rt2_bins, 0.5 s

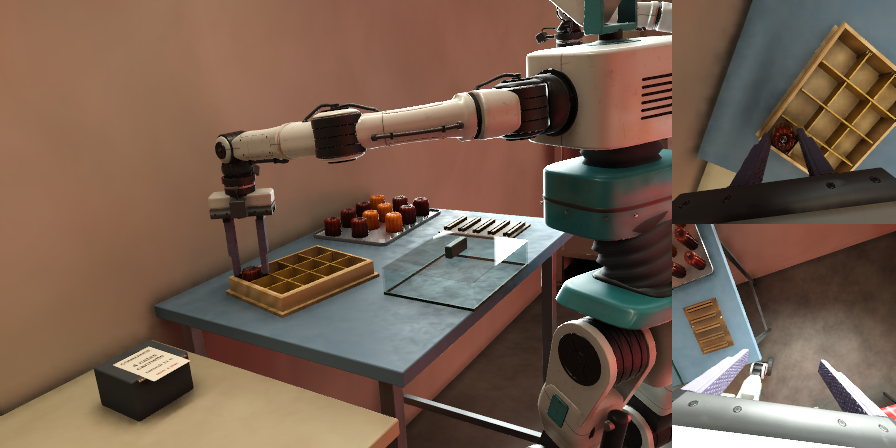R 447 -288 256, 0 0 -100, 0 -100 0, 128. L 448 627 56, 0 1 -100, -52 -86 -1, 49. Base. Camera -806 1012 508, 87 -41 -28, -45 -89 -10

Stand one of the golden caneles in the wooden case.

0 128 128 128 128 128 128 0 137 102 152 128 128 128 157 128 128 128
